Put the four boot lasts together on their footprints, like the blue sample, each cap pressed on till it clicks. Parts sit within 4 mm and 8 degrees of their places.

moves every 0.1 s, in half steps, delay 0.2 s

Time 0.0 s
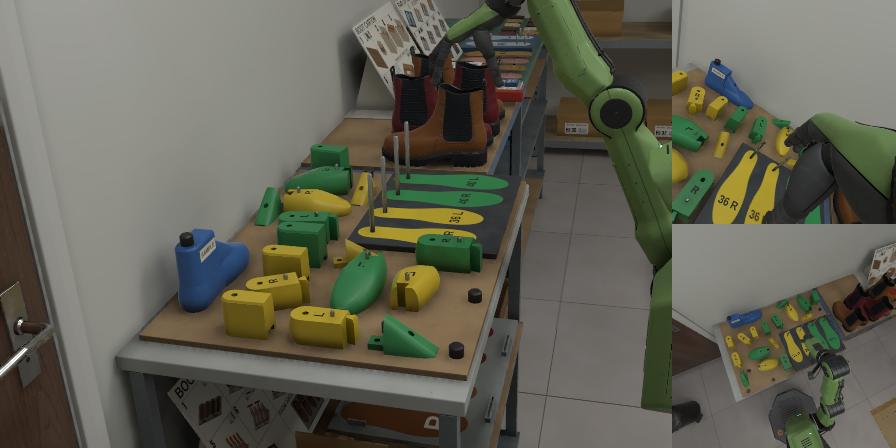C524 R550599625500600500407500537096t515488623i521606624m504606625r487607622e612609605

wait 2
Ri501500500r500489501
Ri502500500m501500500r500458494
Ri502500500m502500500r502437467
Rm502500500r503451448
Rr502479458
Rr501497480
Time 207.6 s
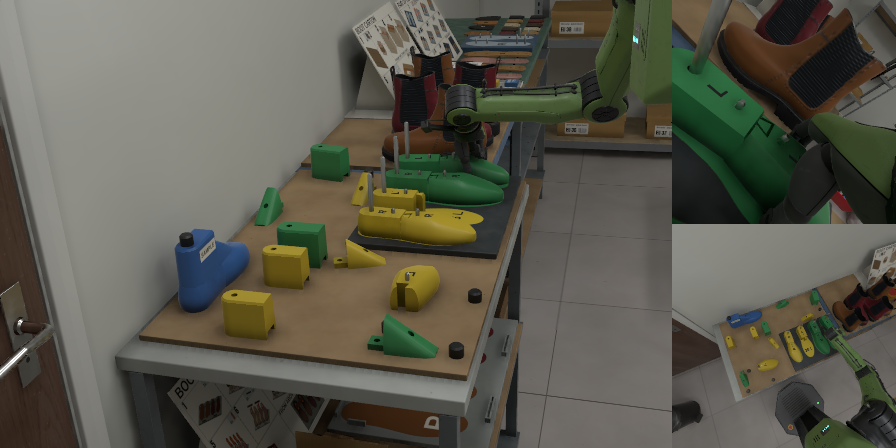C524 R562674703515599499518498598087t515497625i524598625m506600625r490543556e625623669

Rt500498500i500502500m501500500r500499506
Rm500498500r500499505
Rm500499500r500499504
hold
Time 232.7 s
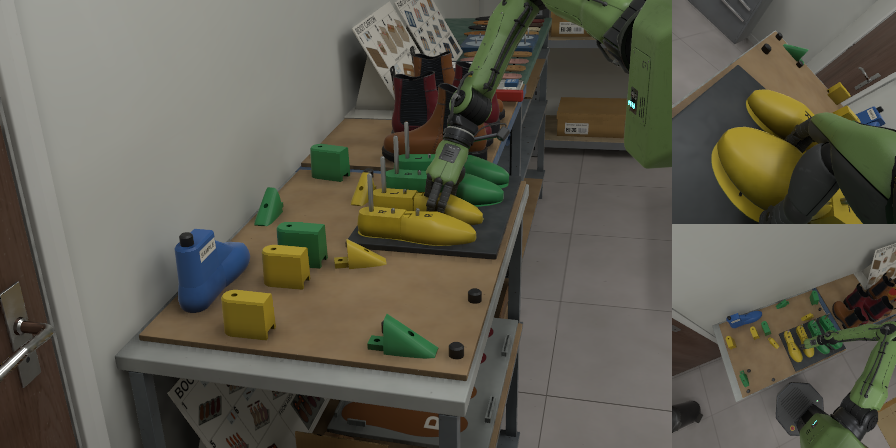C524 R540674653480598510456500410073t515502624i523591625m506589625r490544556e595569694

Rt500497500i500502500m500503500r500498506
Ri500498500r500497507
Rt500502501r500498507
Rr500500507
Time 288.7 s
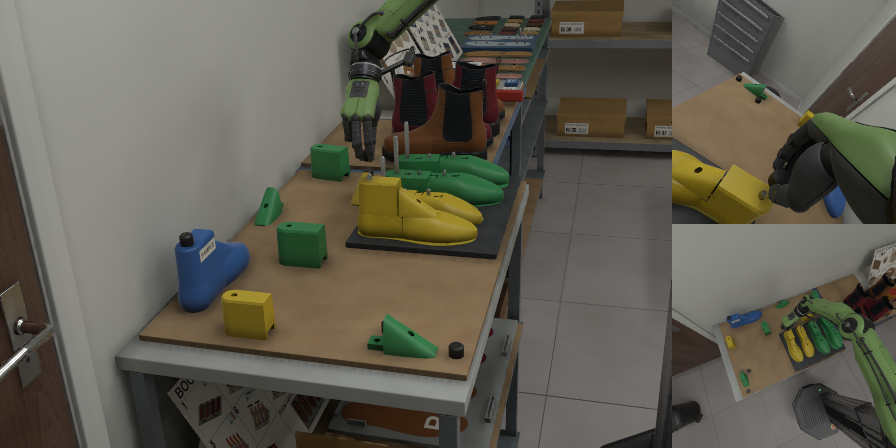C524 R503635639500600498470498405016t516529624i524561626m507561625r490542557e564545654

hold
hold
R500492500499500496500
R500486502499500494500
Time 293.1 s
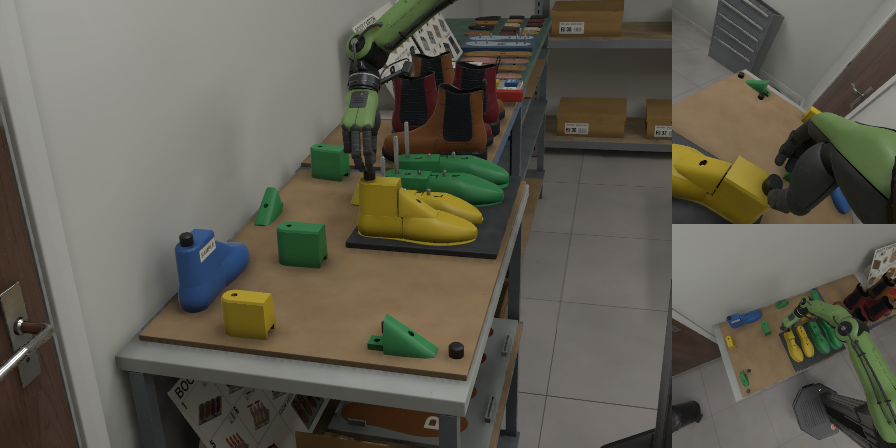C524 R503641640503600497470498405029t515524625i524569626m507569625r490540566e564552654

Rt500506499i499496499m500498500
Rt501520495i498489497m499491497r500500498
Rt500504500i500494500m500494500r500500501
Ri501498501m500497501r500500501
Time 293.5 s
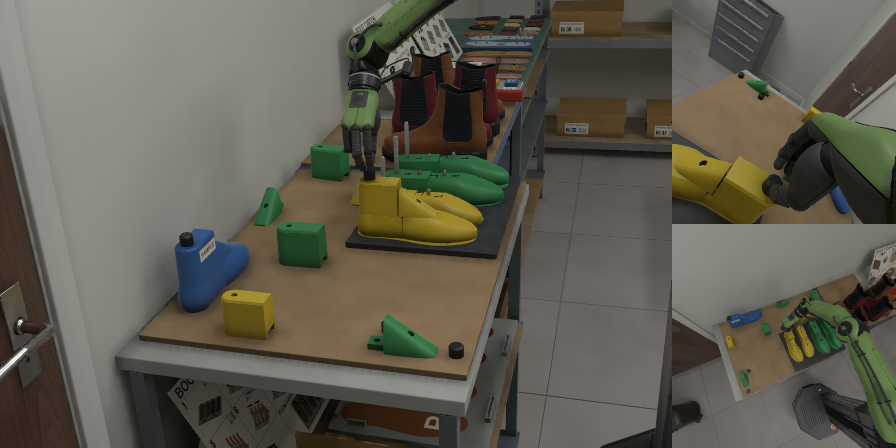C524 R503640640503600497470498405007t516538622i523560624m506562624r490540565e564552654

Rt499497502i501499501m500497501
Rt501510497i499494498m499494498r500500499
Rt503526489i497486495m499487494r500500497
Rt500503499i500498499m500498499r500500499
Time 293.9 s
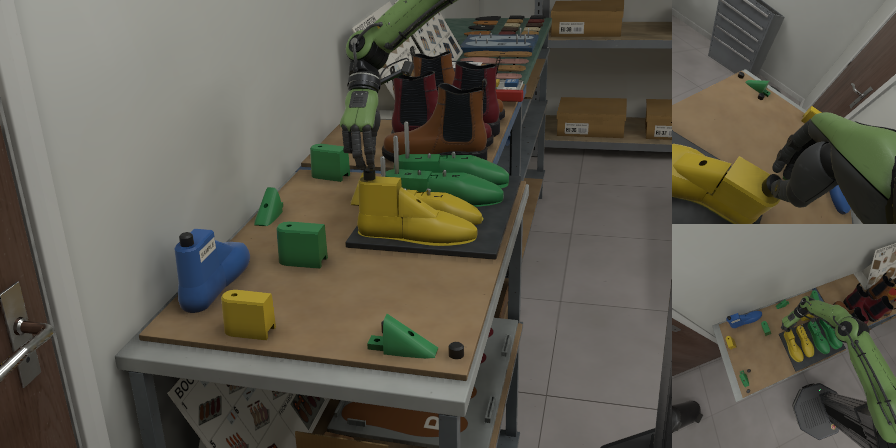C524 R503640640503600497470498405004t515538624i523557625m506557625r490540566e564552654

Rt499491503i501504501m501504502r500500501
hold
hold
R500504498t500498501
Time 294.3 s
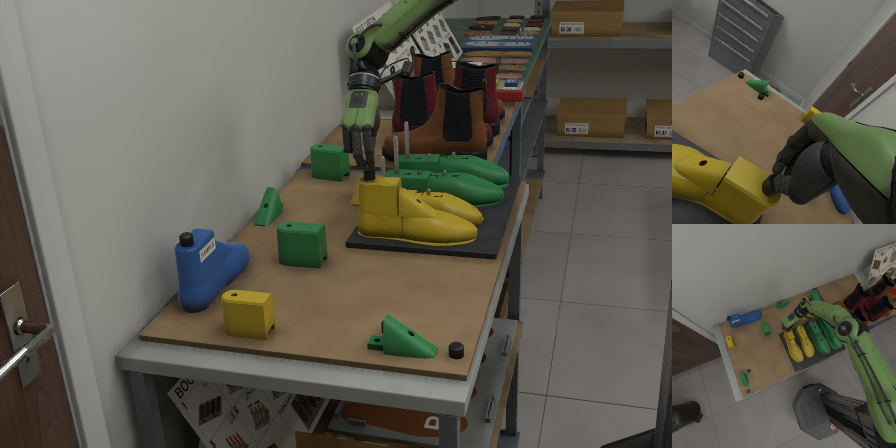C524 R503640640503600497470498405003t515538624i523556625m506556625r490540566e564552654

R500516498e500518500
R500526500e500530500
R500528500e500532500
R500528502e503524504
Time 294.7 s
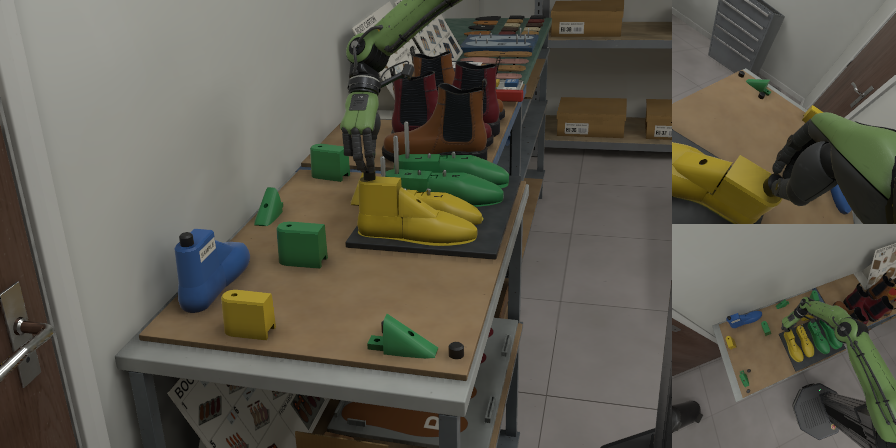C524 R503642639503600498470498405006t515536624i524557625m507557625r490540566e563555654

hold
R500528500t500502499
Rt500506498i500498499m499498499r500500499
Rt499507498m499497499r500500497
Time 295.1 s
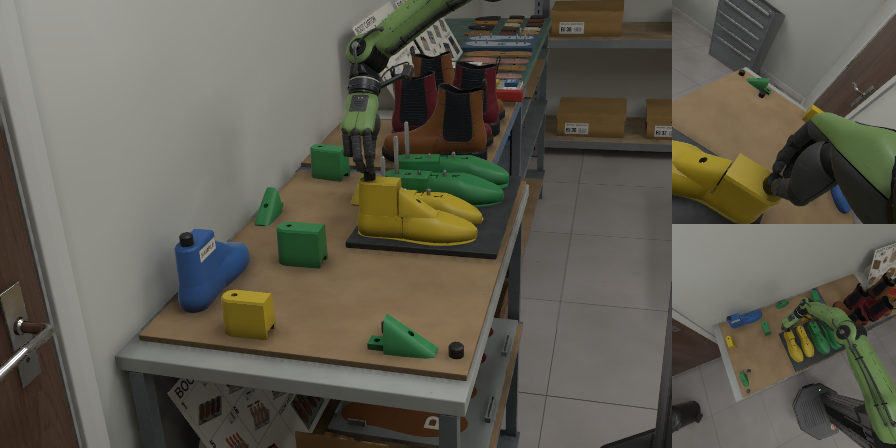C524 R503642640502600498470499404006t516537624i524557625m507558625r490540566e563556653

hold
R502520500r500500498e508504509
R502506500e508490509
R502494498e507478507
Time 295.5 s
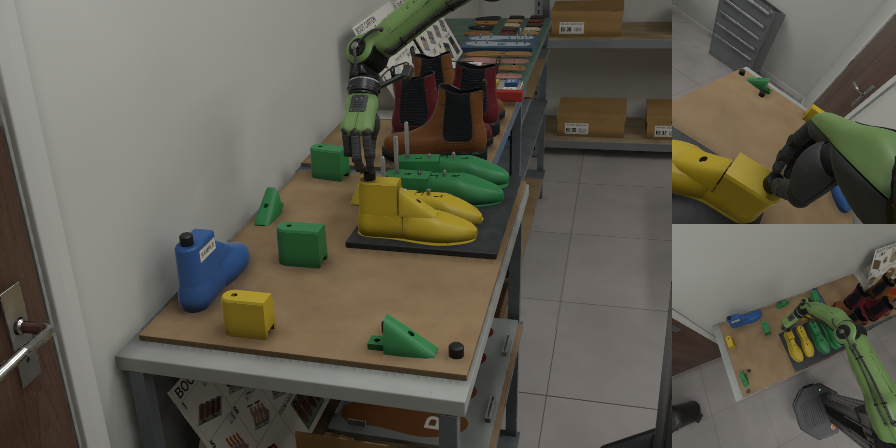C524 R503642640503600498470499404005t516537623i524557624m506559625r490541563e563556653

R502486498e505476505
R504486497498500500500e502486502
hold
Rt500502500i499499500m500499500r500500499
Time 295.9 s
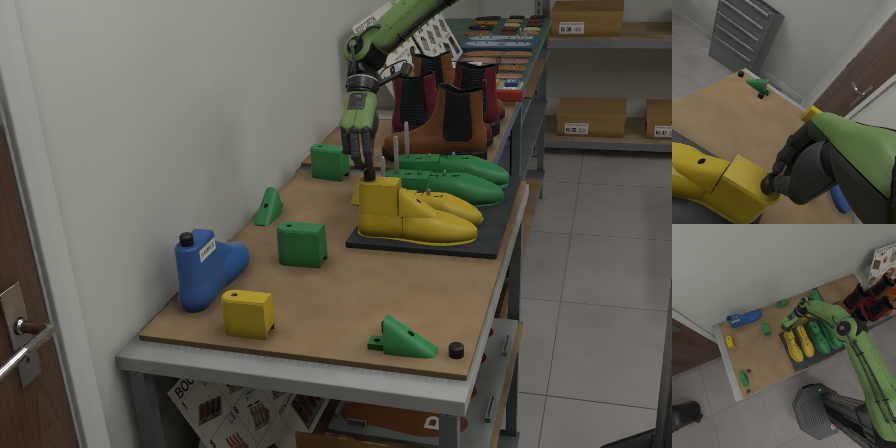C524 R503641640503600497470498405000t515543622i524555624m506556624r490541563e563552654

Rt501503500i499498500r500501498
Rt500493502i500502501m501502501r500500504
Rt500489502i501506501m501506501
Rt499481502i501514501m500514501
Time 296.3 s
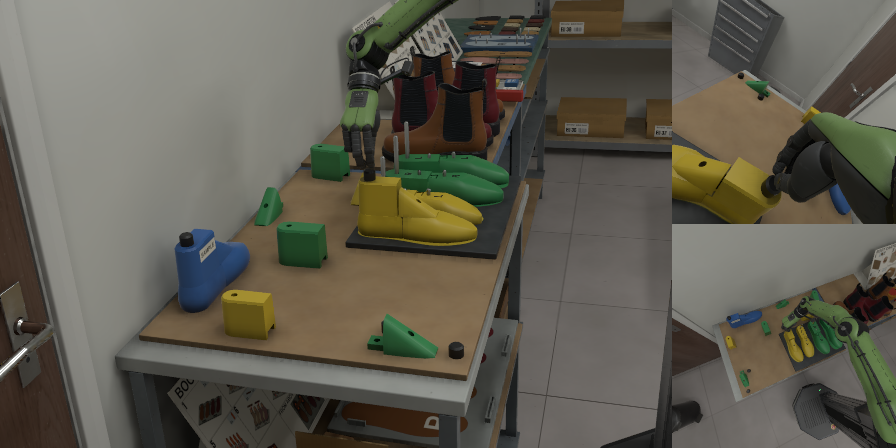C524 R503640639503600497470498405000t516543623i523555624m506555624r490541562e564552654

hold
hold
Rt500497500
hold
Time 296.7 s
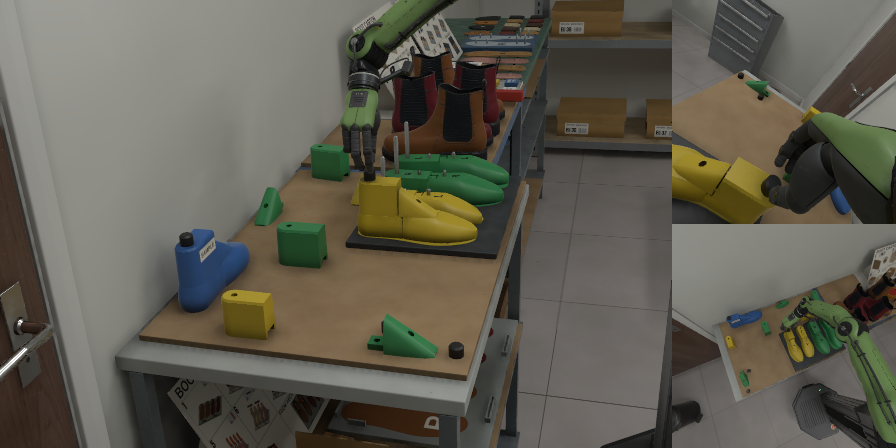C524 R503640639503600497470498405028t515525625i524569625m506569625r490541566e564552654

hold
hold
hold
hold
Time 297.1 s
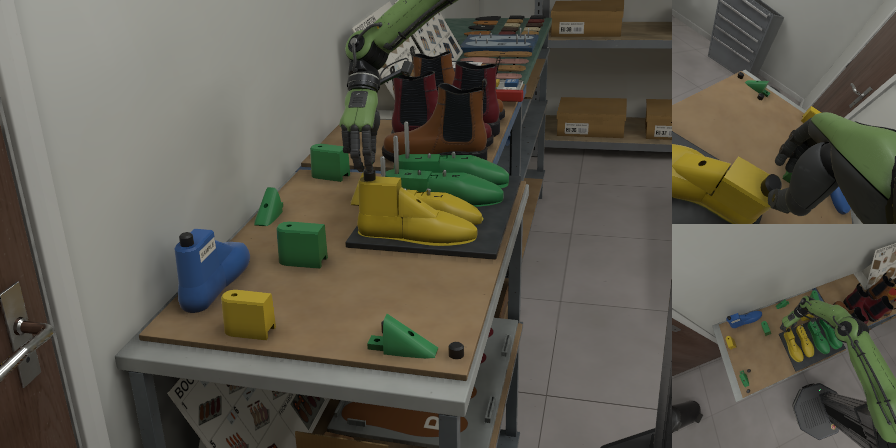C524 R503640640503600497470498405030t515524625i524569626m506569625r490541566e564552654

hold
R500492500e500492500
R500480500e500480500
R502474500e500474500
R502482500e500482500
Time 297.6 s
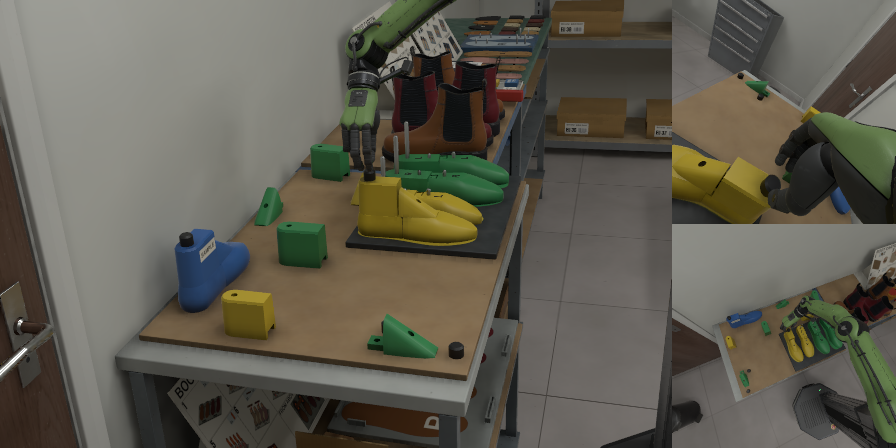C524 R503638640503600497470498405030t515524625i524569626m506569625r490541566e563550654

R502494500
hold
hold
hold
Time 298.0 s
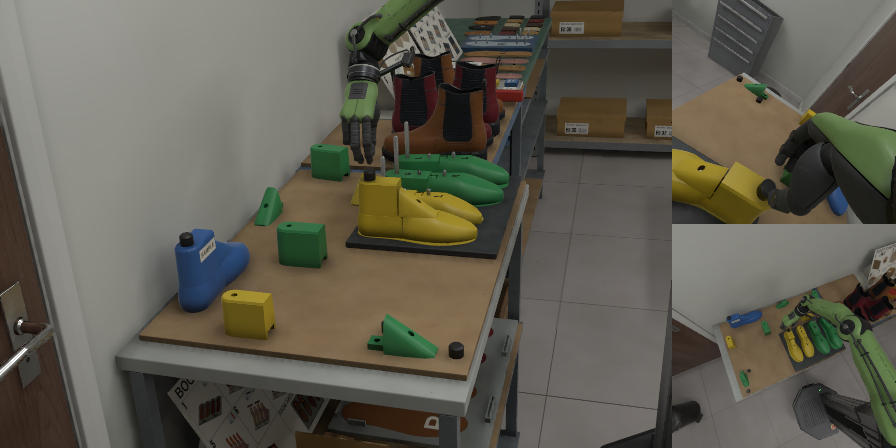C524 R503636640503600497470498405030t515524625i524569626m506569625r490541566e564548654

R502500498
R502506498502500502500
R502512500503500504500
R502514500503500506500
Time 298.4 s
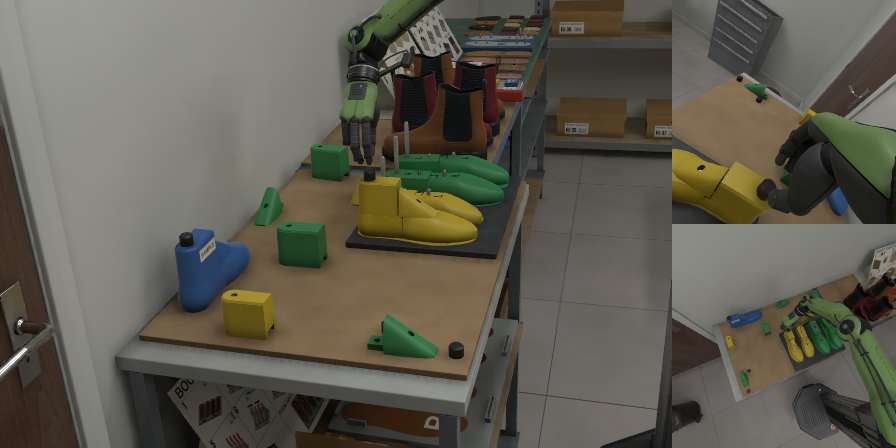C524 R503637639503600498470499405030t515524625i524569626m506569625r490541566e564548654

R502514500503500504500
R502508500
hold
hold
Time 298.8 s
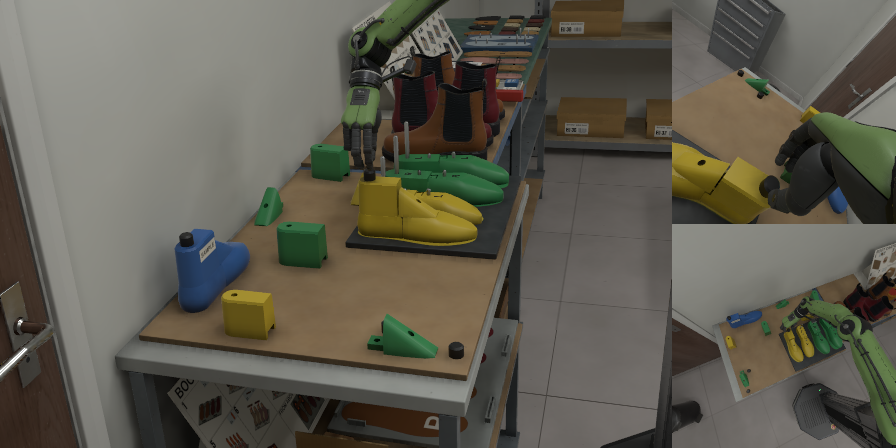C524 R503640640500600500470500405030t515524625i524569626m506569625r490541566e564549654

hold
R500510500e500508500
R500524500e500522500
R500532500e500532500
R498528500e500528500
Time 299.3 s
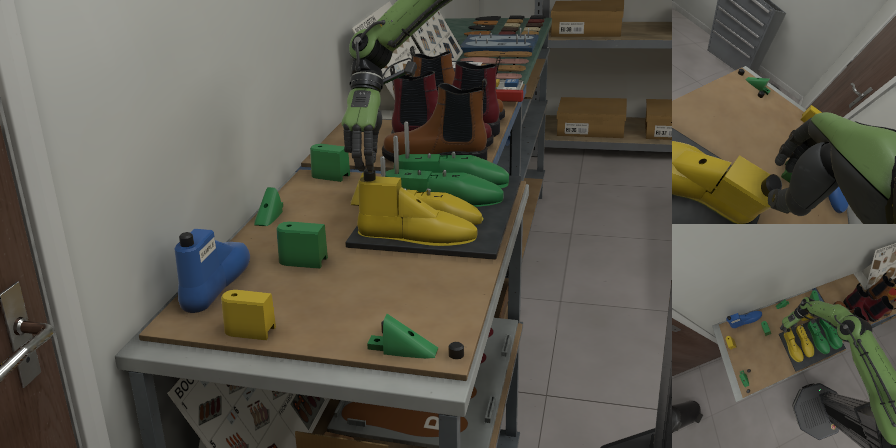C524 R504643640500600500470500405030t515524625i524569626m506569625r490541566e564551655

Re500514500
R500502498500500502500
hold
hold
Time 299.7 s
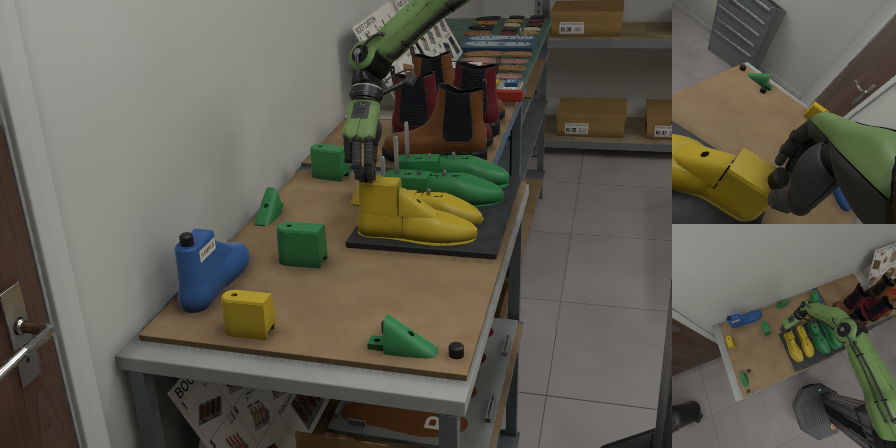C524 R503646640500600500470500405030t515524625i524569626m506569625r490541566e564555654

hold
Rt500506500i500495500m500496500
Rm500495500
R502500500t500506500i500494500m500495500
Rt500501500i500495500m500495500
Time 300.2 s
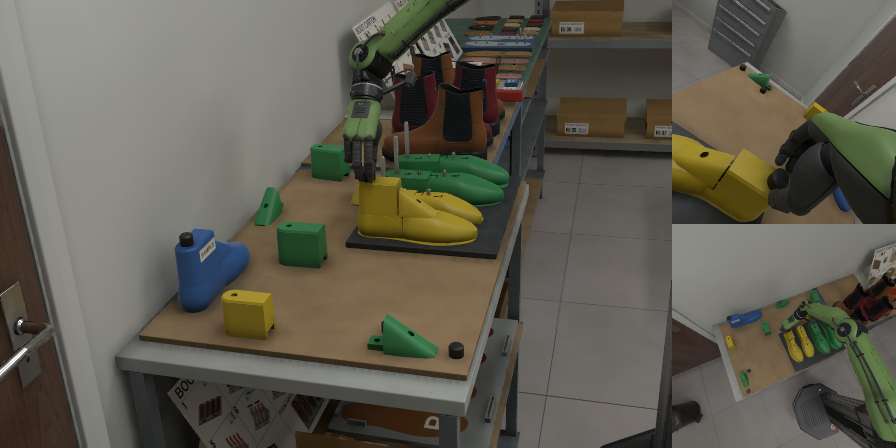C524 R503646639500600500470500405025t515527625i524567626m506567625r490541566e564555654

Rt501503499i500499500m500500499r500500499
Rt501504499m500501500r500500498
Rt501506499i499498499m500499500r500500497
hold
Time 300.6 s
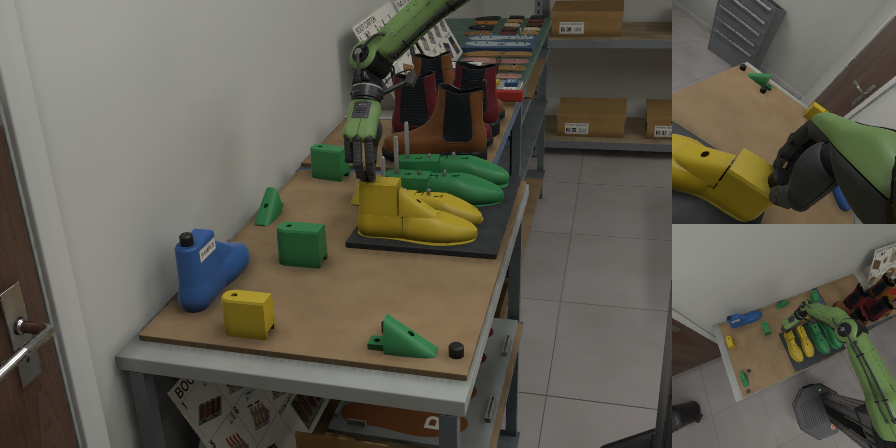C524 R503646640500600500470500405020t515529625i524563626m506564625r490541565e564555654

hold
Rr500500499
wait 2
R502494498e500492500
R502490498e500488500
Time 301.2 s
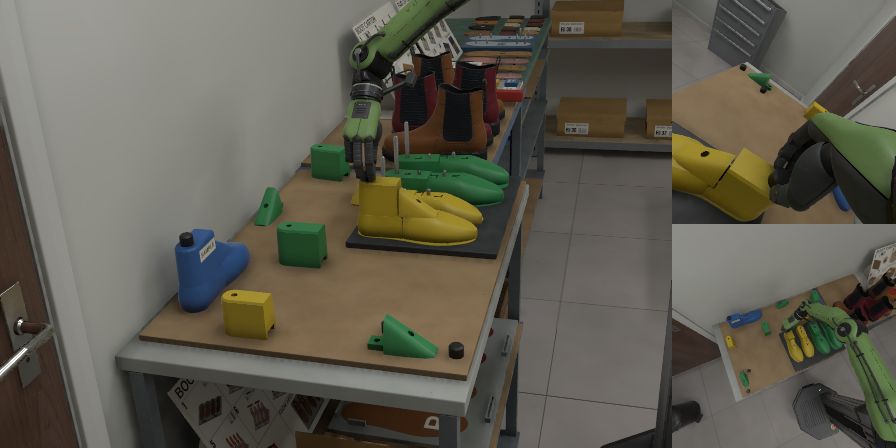C524 R503646640500600500470500405018t515529625i524563625m506562625r490541563e564555655

R502490498
hold
hold
hold
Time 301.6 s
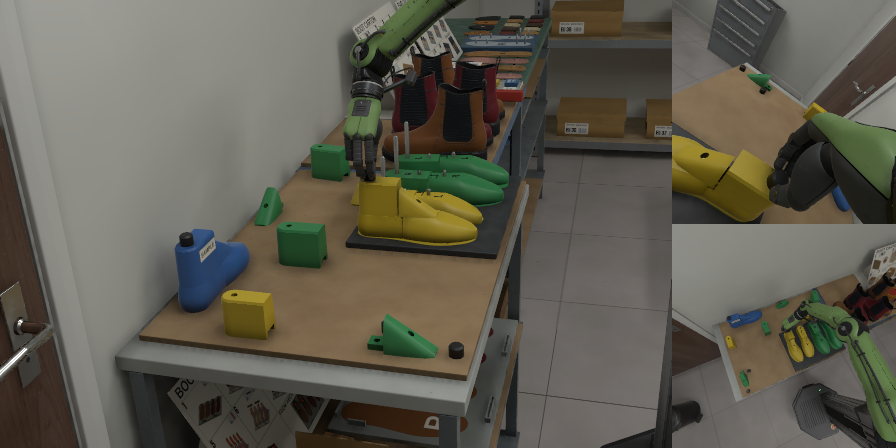C524 R504645640500600500470500405019t515529625i524562625m506562625r490541563e564553655

Rt500503500i500499500
Rt499500500i500501500m500501500
Rt500499500i500502500m500502500
R500498500t500498500i500503500m500503500
Rt500497499i500504500m500504500
Rt501496499i500505500m500505500r500500501
Rt501497499r500500502
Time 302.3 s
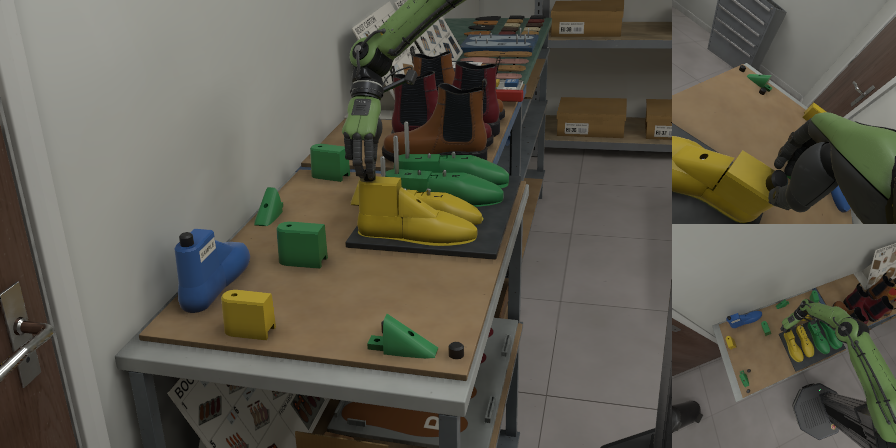C524 R503644639500600500470500405025t514526625i524566625m506566625r490541563e564553654

Rt501499500r500500503
Rt500501500
hold
hold
hold
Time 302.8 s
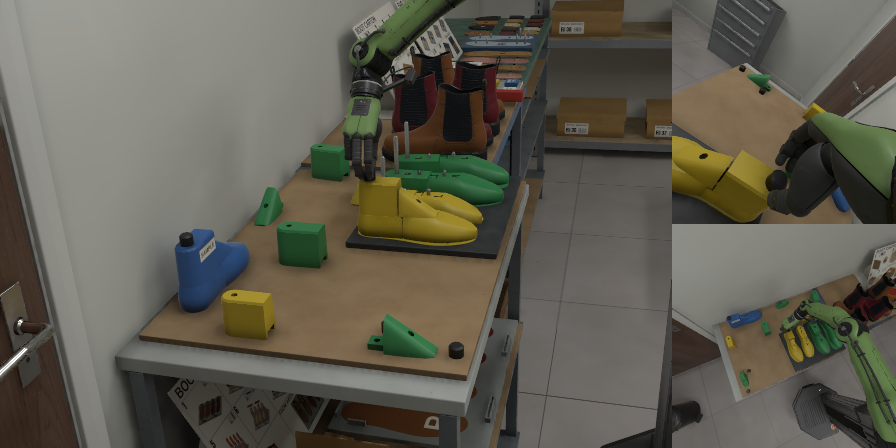C524 R503644639500600500470500405030t515524624i524569625m506569625r490541566e564553654

R502494500
R502482500e500480500
R502468500e500468500
R502462500e500462500
R502466500e500468500
hold
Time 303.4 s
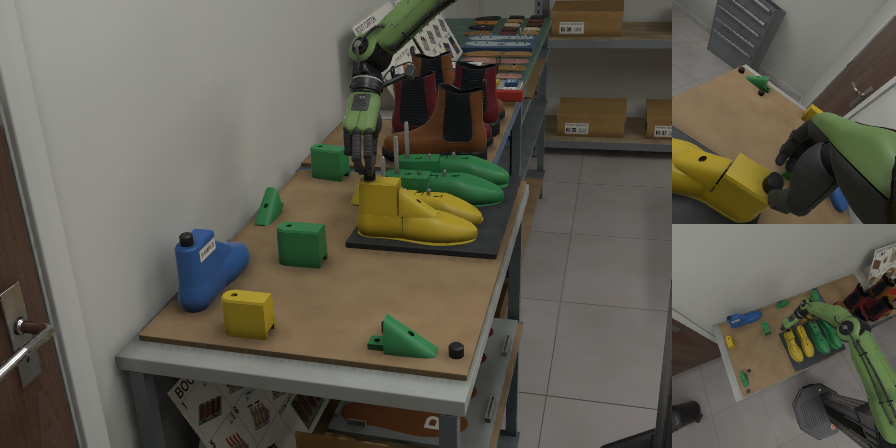C524 R503640640500600500470500405030t515524624i524569625m506569625r490541566e564548655

hold
hold
hold
hold
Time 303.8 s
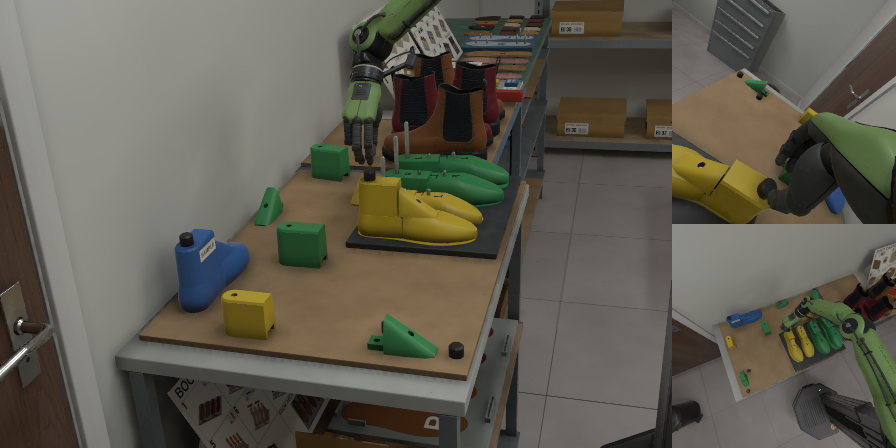C524 R504637640500600500470500405030t515524624i524569625m506569625r490541566e564546655

R496500511502510498500t500496500i500504500m500504500
R490502524502522498500t500490500i500510500m500510500
R487504537501530496500
R484502542501534496500i500506500m500506500
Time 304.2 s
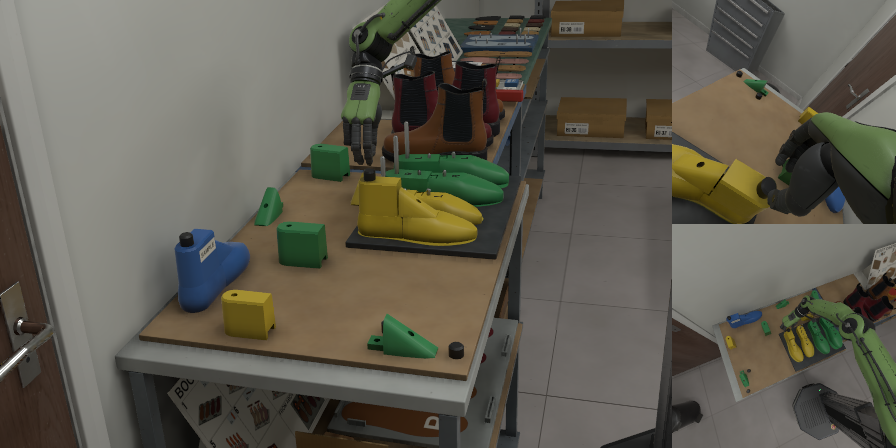C524 R503637641501600500466501406034t515522624i524572625m506572625r490541566e565546655

R484502544501538496500
R484502544499538496500
R486502542499538496500
R486504543499538496500
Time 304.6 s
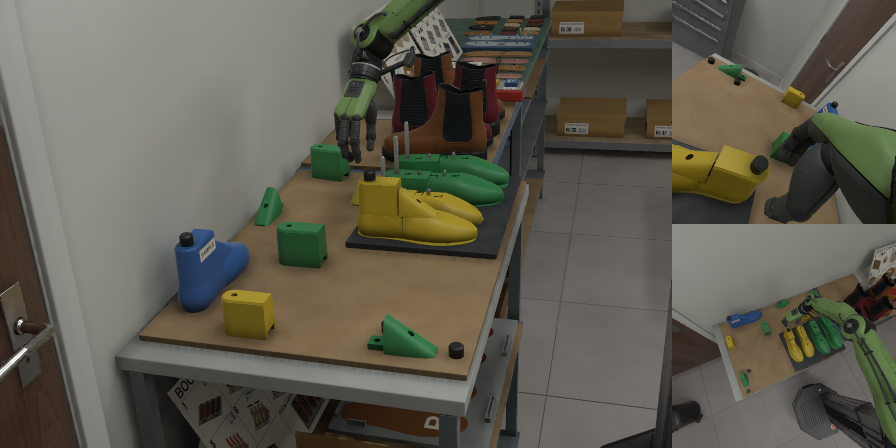C524 R500638650504600500443502418050t515514624i524579625m506579625r490541566e566548657

R488504543500538498500
R488504541500536498500
R489502539500536498500
R492506540498538498500
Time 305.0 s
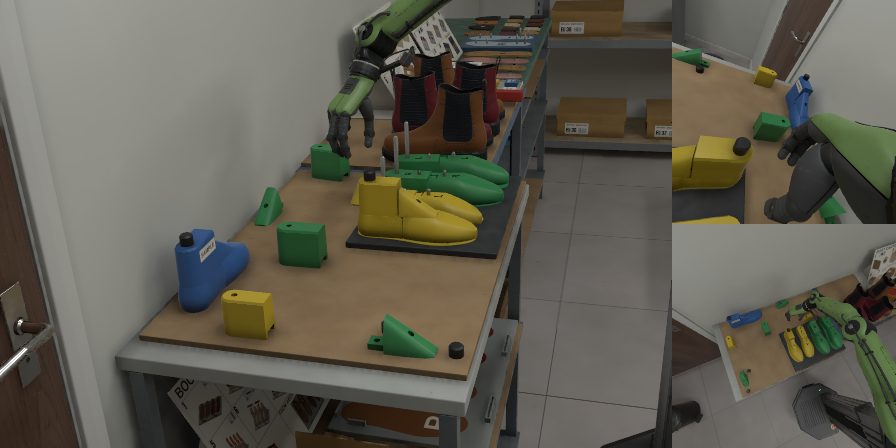C524 R497638659506600498423503436050t515514624i524579625m506580625r490541566e568550658

R492504540498538500500
R492504540498538500500
R494506540498538500500
R495508540498536502500
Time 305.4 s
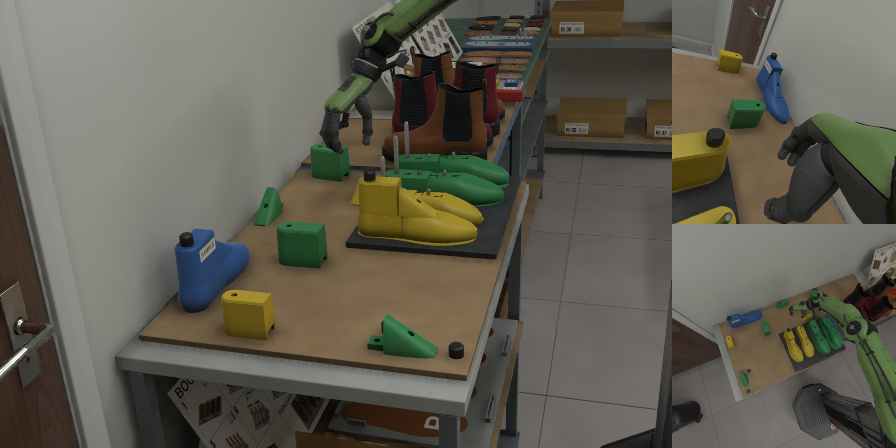C524 R495639667506600494409504460050t515514624i524579625m506580625r490541566e570552659

R498508541498536502500
R500508543498538502500
R504508544496538503500
R509510545496538503500
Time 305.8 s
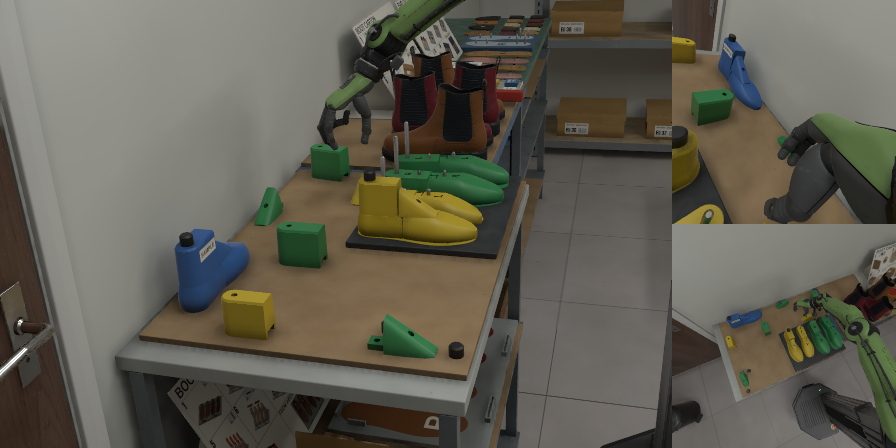C524 R494641676504600491401502486050t515514624i524579625m506580625r490541566e571553661

R513512548494536503500
R518514551494536503500
R523516555494536501500
R524516552494536501500
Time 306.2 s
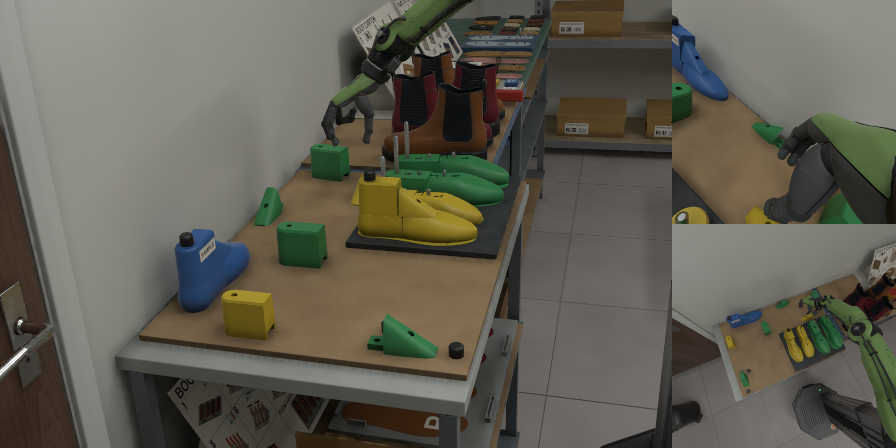C524 R496643685499599487401500513050t515514624i524579625m506580625r490541566e575555663

R523514542494528503500
R518508529496518503500
R511504514
R503500506502504500500
